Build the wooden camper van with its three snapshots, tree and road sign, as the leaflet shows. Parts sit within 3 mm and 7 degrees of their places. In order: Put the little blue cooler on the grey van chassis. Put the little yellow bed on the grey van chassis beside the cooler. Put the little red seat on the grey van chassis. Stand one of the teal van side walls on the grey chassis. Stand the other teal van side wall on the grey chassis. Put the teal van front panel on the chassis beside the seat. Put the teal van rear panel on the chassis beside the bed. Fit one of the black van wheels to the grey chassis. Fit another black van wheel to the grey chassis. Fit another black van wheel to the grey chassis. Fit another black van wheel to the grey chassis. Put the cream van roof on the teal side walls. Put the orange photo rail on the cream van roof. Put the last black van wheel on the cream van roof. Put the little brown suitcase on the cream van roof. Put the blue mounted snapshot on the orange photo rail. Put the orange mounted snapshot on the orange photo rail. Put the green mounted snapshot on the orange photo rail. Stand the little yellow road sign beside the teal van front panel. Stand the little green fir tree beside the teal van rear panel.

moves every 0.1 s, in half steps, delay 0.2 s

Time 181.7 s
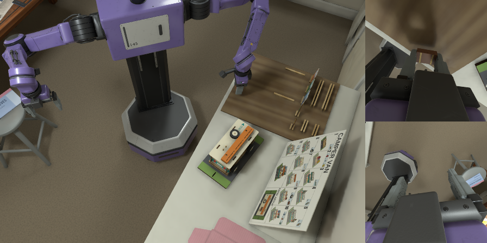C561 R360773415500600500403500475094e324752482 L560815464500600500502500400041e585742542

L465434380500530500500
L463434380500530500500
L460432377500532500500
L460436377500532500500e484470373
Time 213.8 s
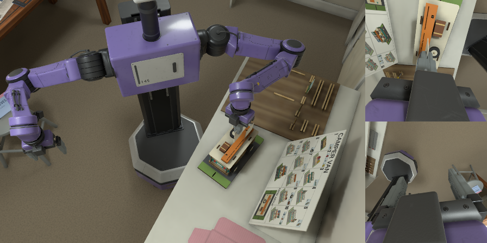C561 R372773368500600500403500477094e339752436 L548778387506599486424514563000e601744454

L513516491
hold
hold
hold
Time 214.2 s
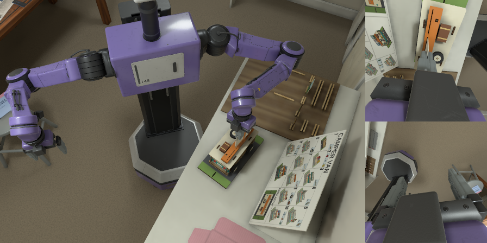C561 R372773368500600500403500477094e339752437 L550782385506599486424514563000e601745454

L500500500
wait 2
L498504500
L499506498
L499510498
L500510498
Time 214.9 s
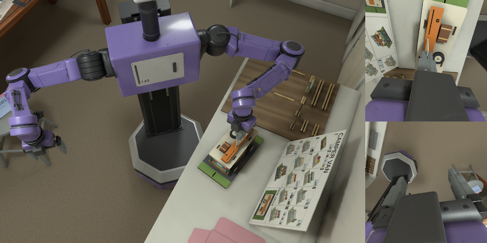C561 R372773368500600500403500477094e339752437 L550782385506599486424514563000e601745454

L500508500
L500506500499500498500
L500504502
hold
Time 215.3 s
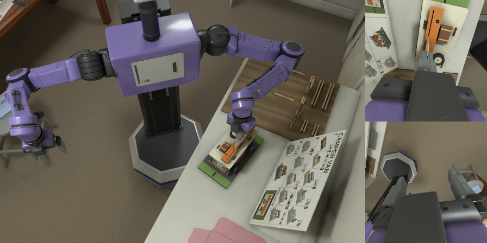C561 R372773368500600500403500477094e339752437 L550783385506599486424514563000e601746454

L499502504
L499500504502500500500
L501500502505500505500
L504502499510500509500
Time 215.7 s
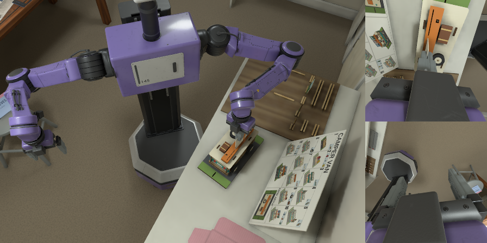C561 R372773368500600500403500477094e339752437 L550784385507599486424515563000e601746455

L506504493516500510500
L506506491520500509500
L505506489519502507500
L502508490516500504500
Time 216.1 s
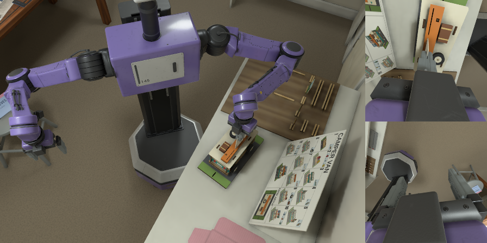C561 R372773368500600500403500477094e339752437 L550784385502600493424506564000e600746453

L499510494
L499512498
L500510500502500500500
hold
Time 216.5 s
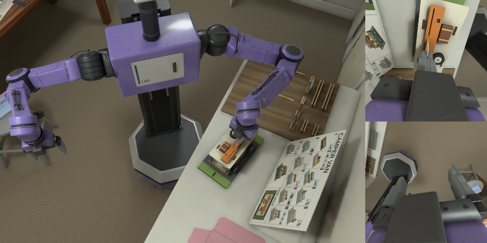C561 R372773368500600500403500477094e339752437 L551785383501600499424501565000e599746450

hold
hold
L500500500500500500514
hold
hold
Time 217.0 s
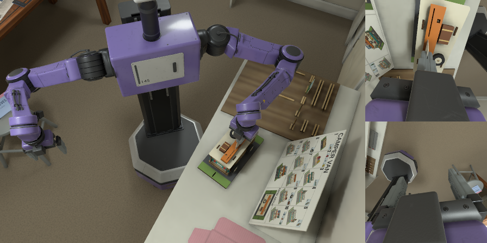C561 R372773368500600500403500477094e339752437 L551787383500600500424500565000e599746450

hold
hold
L500492500
L500482500
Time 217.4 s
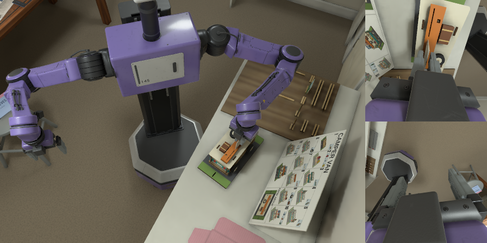C561 R372773368500600500403500477094e339752437 L551787383500600500424500565015e599746450

L503466503e500492498
L508454508500500500508e503486505
L523448522e508482525
L542452539502498500500
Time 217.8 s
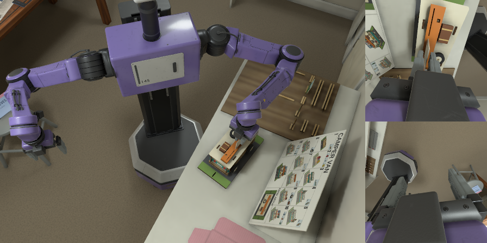C561 R372773368500600500403500477094e339752436 L551784383500600500424500565015e599745450

L565470561501496502500
L585486580501494502500
L599500594501494502500
L604510599503494503500
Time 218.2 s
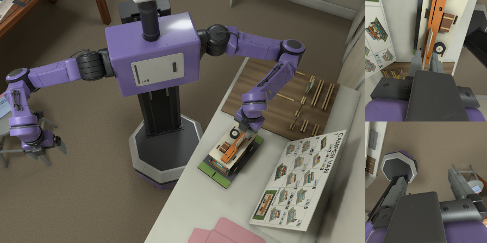C561 R372773368500600500403500477094e339752437 L558777390500600500423500564023e602741461

L605518602503492503500
L607524602503492503500
L607528602503492503500
L607530602503494505500e452466630
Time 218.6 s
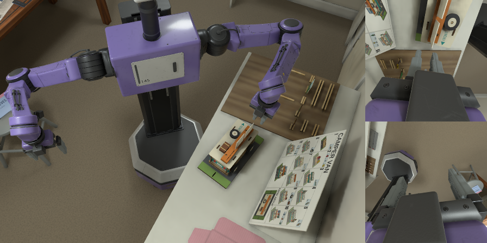C561 R372773368500600500403500477094e339752437 L574778405498600501421498561023e601735486

L607530600503494503500
L607530600503494503500
L607530600501494502500
L607530602501494502500
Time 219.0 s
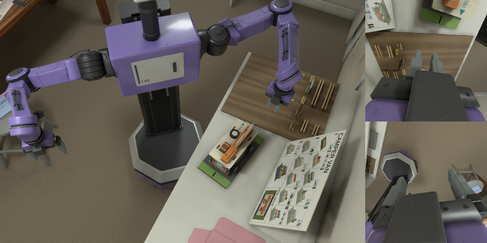C561 R372773368500600500403500477094e339752437 L588782419496600502419495558023e595732502

L607532602503492503500
L607532602
L605532600503492503500
L607532600
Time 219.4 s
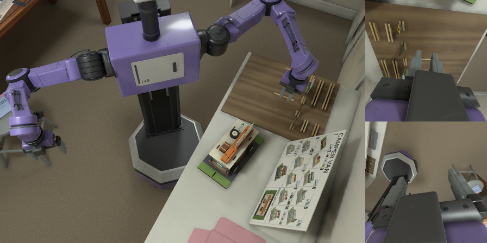C561 R372773368500600500403500477094e339752437 L607788437494600503417493555023e586731517

L607530600503492503500
L605532600
L600534596504494501500
L592536588504494501500
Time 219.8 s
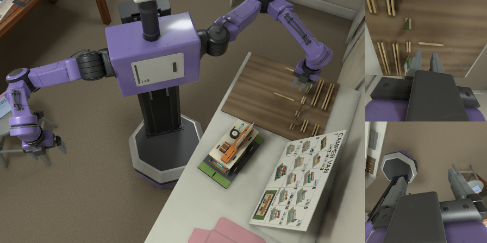C561 R372773368500600500403500477094e339752437 L624793453491600504415491552023e582733521

L574538569
L556538551502496500500
L534532531
L517526514
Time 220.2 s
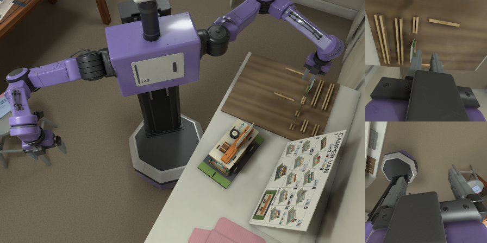C561 R372773368500600500403500477094e339752437 L638799467490599505414489549023e583735520

hold
hold
L500502498
hold
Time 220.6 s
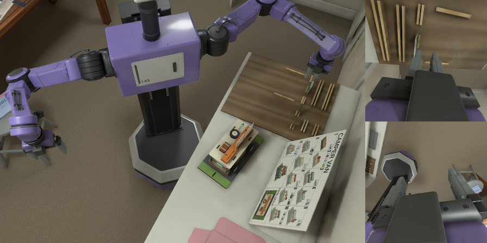C561 R372773368500600500403500477094e339752437 L641803470490599505413489548023e583736520

hold
hold
L505502497
L512504493
L521512489
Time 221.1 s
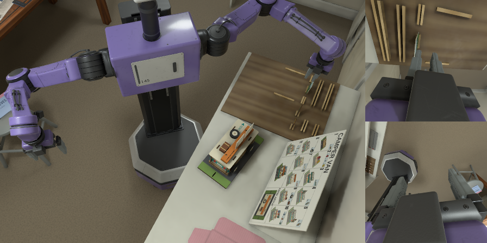C561 R372773368500600500403500477094e339752437 L641803469490599505413489548023e583736520

L528518486
L528530486500498500500
L523538489
L514542493
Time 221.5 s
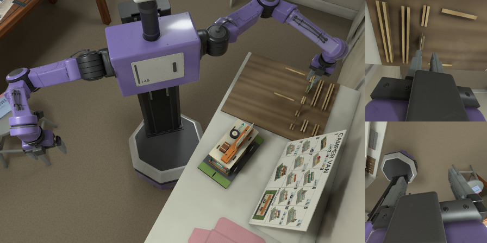C561 R372773368500600500403500477094e339752437 L645805467490599505413489548023e586737516

L505540497
L500532500
L498524501
hold
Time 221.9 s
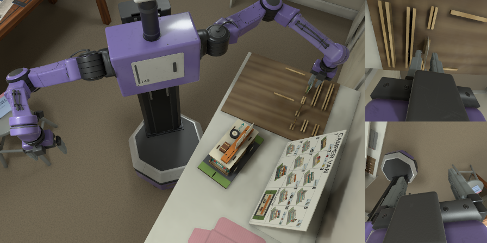C561 R372773368500600500403500477094e339752437 L647811466490599505413488548023e588738514

hold
L500502500
hold
L500500500500500500478
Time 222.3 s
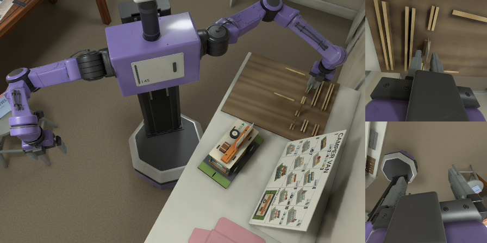C561 R372773368500600500403500477094e339752437 L647814467490599505413489548023e588739514

hold
hold
hold
hold
hold
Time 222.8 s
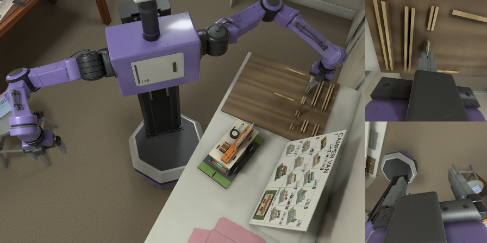C561 R372773368500600500403500477094e339752437 L646814467490599505413488548000e588739514

L502496499
L502490499
L502476499
L503460497
L495446488
L481436477499502498500
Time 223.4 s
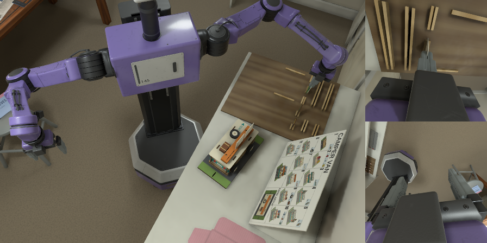C561 R372773368500600500403500477094e339752437 L647812466489599505413488548000e588738514

L456432461497502497500
L433434445497504497500
L412438429495504497500e483490520
L398444420495506497500
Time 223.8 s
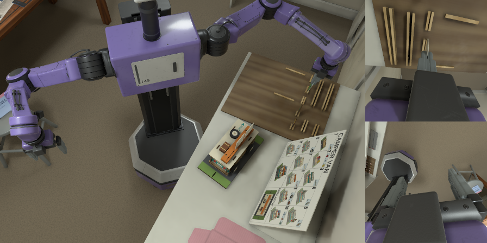C561 R372773368500600500403500477094e339752437 L643802462491600504413490548000e586735517

L391446414495506497500
L388448411495506497500
L386448411494506499500
L385448413494506499500
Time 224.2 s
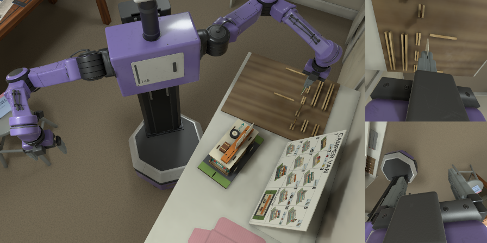C561 R372773368500600500403500477094e339752437 L628793450494600502414494551000e584734519

L386446411494506499500
L386448411495506497500
L386448411493506496500
L386448411493506496500
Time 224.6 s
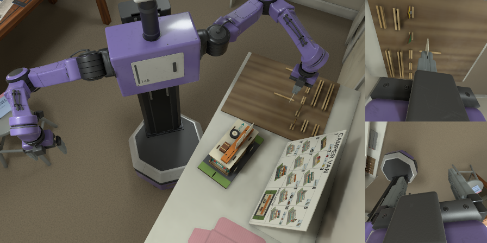C561 R372773368500600500403500477094e339752437 L610784436496600499416497554000e587731515

L386448411493506496500
L385446413495506497500
L385448413494506499500
L385450413494506499500
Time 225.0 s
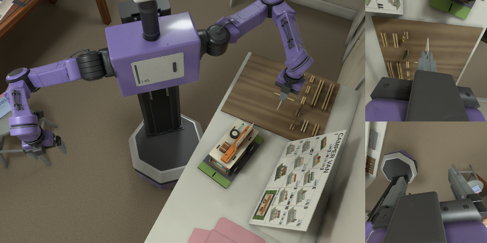C561 R372773368500600500403500477094e339752437 L593776422499600496418502556000e593731506

L386454411493506496500
L384462410493506496500
L384472410493506496500
Re500500498 L382484410493506496500e511528334
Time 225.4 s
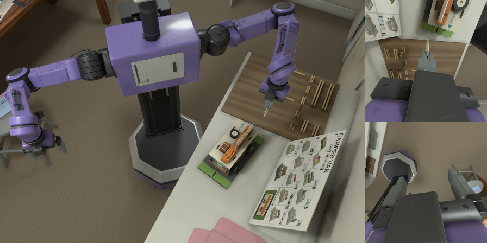C561 R372773368500600500403500477094e339752437 L575768408501600493419505559000e601734486

L382500410493506494500
L383516412493506494500
L387534415495506495500
L396548419495506497500e463528372
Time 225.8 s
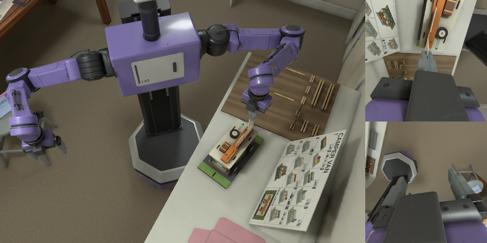C561 R372773368500600500403500477094e339752436 L559765395503599490421509561000e603738466

L415558426495504497500e462536394
L439562436495504497500
L468556447
L493548459
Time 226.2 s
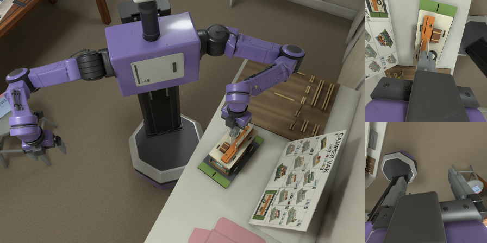C561 R372773368500600500403500477094e339752437 L540773381506599487424513564000e596743440

L509538471
L515526481
L513516489
hold
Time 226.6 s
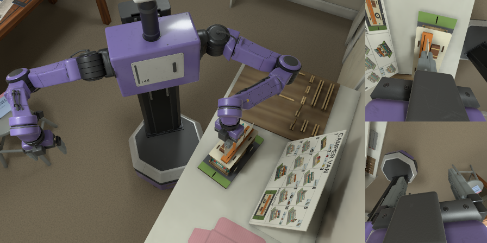C561 R372773368500600500403500477094e339752436 L538780374507599486425514564000e594747437

hold
hold
hold
hold
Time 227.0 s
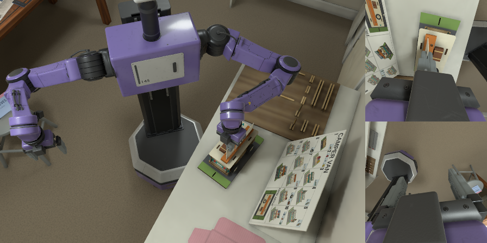C561 R372773368500600500403500477094e339752436 L540782373506599486424514564000e594747438

L500504500
L500508500
L500510500
L500510500
L500508500
L500508500
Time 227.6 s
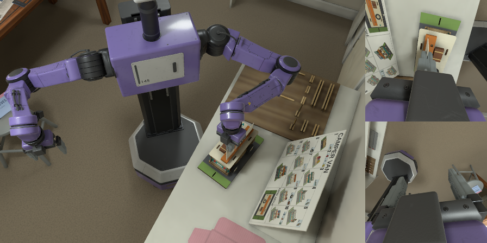C561 R372773368500600500403500477094e339752436 L540783373507599486424514564000e594748438

hold
L500502502
L499502504
L499500504500500502500
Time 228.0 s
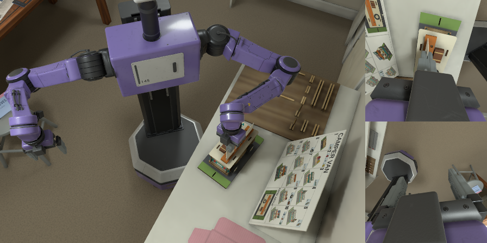C561 R372773368500600500403500477094e339752436 L540784373506599486424514564000e594748438

L501502502503500505500
L504502499508500508500e498506500
L507504496516500510500
L506506491520500509500
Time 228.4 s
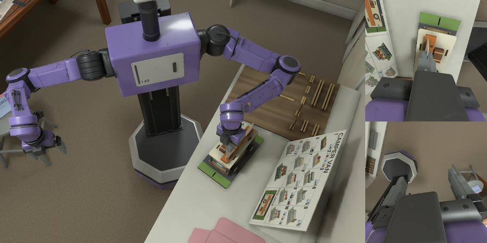C561 R372773368500600500403500477094e339752436 L540784373505599486424513564000e595749439

L507506489519500507500
L504508491516500504500
L503510495
L500512498
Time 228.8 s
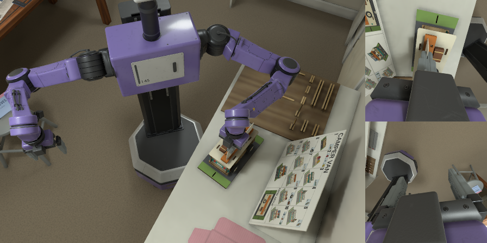C561 R372773368500600500403500477094e339752437 L541785372500600496424503565000e593749436

hold
L500506500
hold
hold
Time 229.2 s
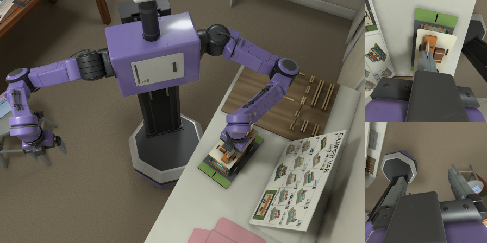C561 R372773368500600500403500477094e339752437 L541786372500600499424500565000e593749436

L500502500500500500514
hold
hold
hold
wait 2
